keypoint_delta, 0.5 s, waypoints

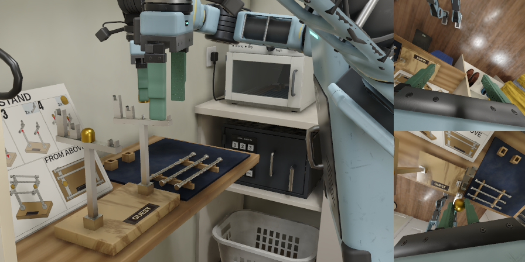R -117 193 963, 3 100 -1, -13 2 99, 25. L -37 128 597, 0 100 0, -17 0 -98, 110. Base. Camera 462, 0 28 96, 100 -2 0

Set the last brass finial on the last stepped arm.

R498525501495501523501500473 L500500500 B500500500
